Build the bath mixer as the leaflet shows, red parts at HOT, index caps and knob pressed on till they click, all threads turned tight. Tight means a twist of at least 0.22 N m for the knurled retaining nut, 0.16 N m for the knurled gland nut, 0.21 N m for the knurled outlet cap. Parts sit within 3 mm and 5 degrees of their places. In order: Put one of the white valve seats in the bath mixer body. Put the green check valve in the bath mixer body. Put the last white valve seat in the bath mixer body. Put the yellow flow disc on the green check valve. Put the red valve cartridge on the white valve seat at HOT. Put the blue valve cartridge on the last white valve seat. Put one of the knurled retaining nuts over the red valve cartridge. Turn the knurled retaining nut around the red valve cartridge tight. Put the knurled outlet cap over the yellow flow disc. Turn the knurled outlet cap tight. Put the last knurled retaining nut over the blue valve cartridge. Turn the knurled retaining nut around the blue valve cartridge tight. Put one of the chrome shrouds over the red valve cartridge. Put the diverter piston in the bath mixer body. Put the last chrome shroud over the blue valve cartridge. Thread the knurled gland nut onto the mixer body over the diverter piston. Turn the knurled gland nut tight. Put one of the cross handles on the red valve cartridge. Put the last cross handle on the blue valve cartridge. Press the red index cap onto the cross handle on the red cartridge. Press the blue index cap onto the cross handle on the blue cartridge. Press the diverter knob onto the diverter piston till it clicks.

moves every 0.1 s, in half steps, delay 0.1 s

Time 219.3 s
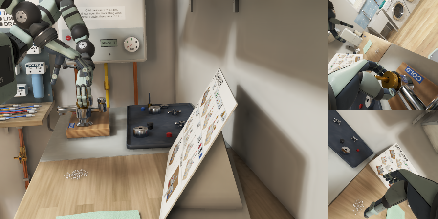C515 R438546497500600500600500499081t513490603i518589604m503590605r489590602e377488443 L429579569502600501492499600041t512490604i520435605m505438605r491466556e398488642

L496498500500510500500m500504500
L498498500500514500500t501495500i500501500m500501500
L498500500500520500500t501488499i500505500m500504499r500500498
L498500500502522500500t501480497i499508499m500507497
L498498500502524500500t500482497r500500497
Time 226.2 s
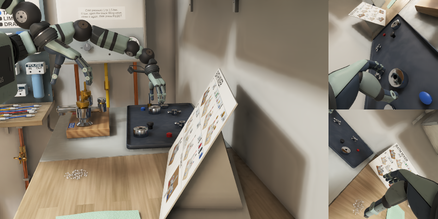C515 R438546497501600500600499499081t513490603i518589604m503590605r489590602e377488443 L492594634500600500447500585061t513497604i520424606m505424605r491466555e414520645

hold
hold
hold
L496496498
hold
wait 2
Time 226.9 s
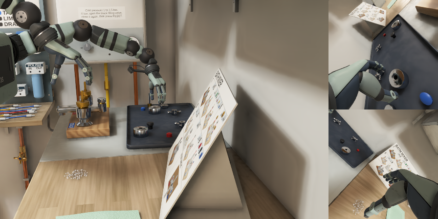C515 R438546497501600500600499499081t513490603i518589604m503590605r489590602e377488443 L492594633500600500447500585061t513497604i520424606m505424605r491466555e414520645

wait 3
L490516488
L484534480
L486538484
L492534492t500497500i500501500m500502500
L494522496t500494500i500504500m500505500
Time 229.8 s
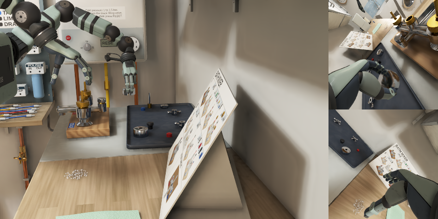C515 R438546497500600500600500499081t513490603i518589604m503590605r489590602e377488443 L461579624501600500479500598048t513490605i520430605m505430605r491465547e396500655

L390436476500538502500
L390436476500538502500e428456502
L392440478502536502500e428464502
L412456482502528502500e444478502
L436474484500522502500e466514524
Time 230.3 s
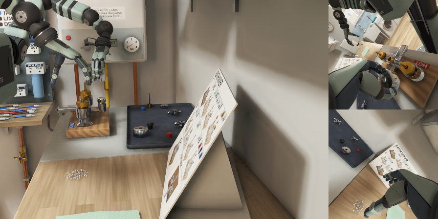C515 R438546497500600500600500499081t513490603i518589604m503590605r489590602e377488443 L433562617501600500513500599047t513490605i520430605m505430605r491465547e376487656

L446480486500520502500e482550546
L456494492500516502500e492554542
L468516496500510502500e502542528
L480520496500506500500e506524514
L490510496
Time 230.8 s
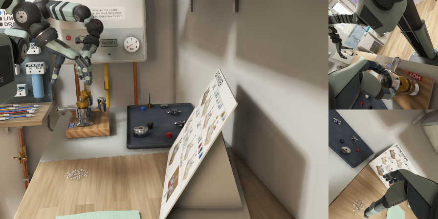C515 R438546497500600500600500499081t513490603i518589604m503590605r489590602e378488443 L421562615500600499527501596047t513490605i520430605m505430605r491465547e370497665

hold
hold
hold
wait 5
L500498498
L500502498e508508502
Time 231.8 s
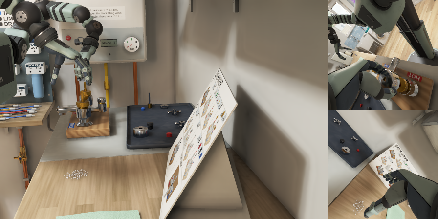C515 R438546497501600500600499499081t513490603i518589604m503590605r489590602e378488443 L421563615500600500528500596047t513490605i520430605m505430605r491465547e370498666

L500510498e512516504
L498520500e510518506
L498532500e514522508
L498538498500500500500e516528510
L498534498e514522506
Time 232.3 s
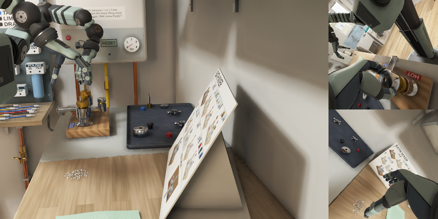C515 R438546497501600500600499499081t513490603i518589604m503590605r489590602e378488443 L421567615500600500528500596047t513490605i520430605m505430605r491465547e372502667

L496526500
L496512500
hold
L498498498
hold
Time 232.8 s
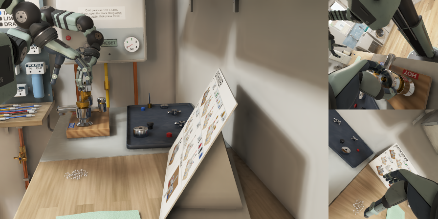C515 R438546497501600500600499499081t513490603i518589604m503590605r489590602e378488443 L421573615500600500528500596047t513490605i520430605m505430605r491465547e374505669

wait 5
L498500500
L500504498
L500508498
L498510500
L496510500
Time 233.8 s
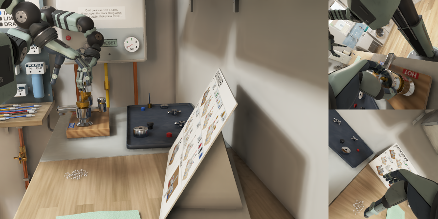C515 R438546497501600500600499499081t513490603i518589604m503590605r489590602e378488443 L421574614500600500528500596047t513490605i520430605m505430605r491465547e375505668

L496510498
L498510498t500483498r500499500
L498510500
L498510500
L498510500
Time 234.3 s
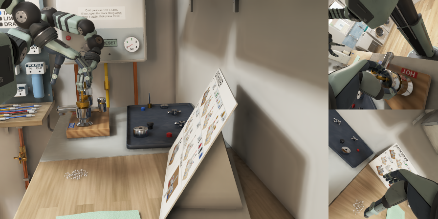C515 R438546497501600500600499499081t513490603i518589604m503590605r489590602e378488443 L421577615500600500528500596047t513490605i520430605m505430605r491464547e375506669

L498510498
L498506498
L498502500
L498498500
hold
hold
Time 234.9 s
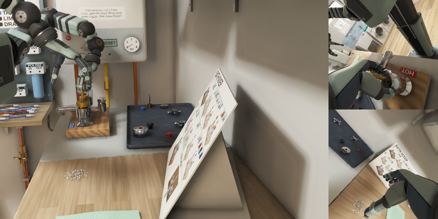C515 R438546497501600500600499499081t513490603i518589604m503590605r489590602e378488443 L421579615500600500528500596047t513490605i520430605m505430605r491464547e376507669

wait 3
Lt500491499i499504500m500505500
Lt500499500i500501500m500501500
Lt500501500i500499500m500499500
hold
Lt500501500i500499500m500499500
Li500499500m500499500
Lt500503500i500497500m500497500
hold
Lm500499500r500501502
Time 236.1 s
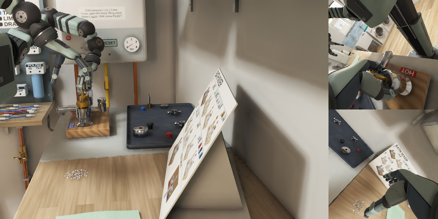C515 R438546497501600500600499499081t513490603i518589604m503590605r489590602e378488443 L421579615500600500528500596054t513494605i520427605m505427605r491464547e376507669

Lr500501504
Li500501500r500501504
Lr500501505
Lr500501504
Lr500501503
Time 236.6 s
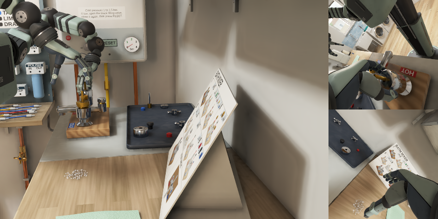C515 R438546497501600500600499499081t513490603i518589604m503590605r489590602e378488443 L421579615500600500528500596056t513495605i520427605m505426605r492465553e376507669

Lr500501502
L496488500
L496466500r500500501
L510452506500490500500t500498500i500504500m500503500
L534446522500470500500t500494500i500507500m500507500e492508504
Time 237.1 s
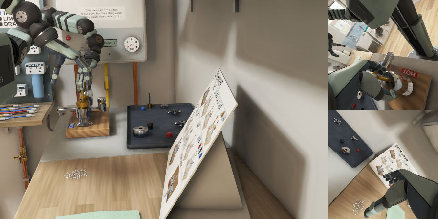C515 R438546497500600500600500499081t513490603i518589604m503590605r489590602e378488443 L421575615500600500527500596056t513495605i520427605m505426605r492466555e375506669

L560460538500450500500t500491500i500510500m500510500e498530512
L582488556500432500500t500489500i500511500m500511500e502534512
L596510564500422500500t500490500i500505500m500505500e506526508
L600520566500420500500t500497500i500505500m500505500
L600524564500420498500t500497500m500503500
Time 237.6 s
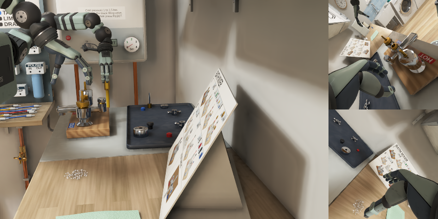C515 R438546497501600500600499499081t513490603i518589604m503590605r489590602e378488443 L442570628499600499470500595032t513483605i520439605m505438605r492466556e374512671

L598524564502418498500i500502500m500502500
L598524564502418498500t500492498i499504499m500504499r500500498
L600524564502418498500t500498500i499500500m500501500r501500500
L596526560500422498500i500499500r500500501
L586526552500432498500r500500501
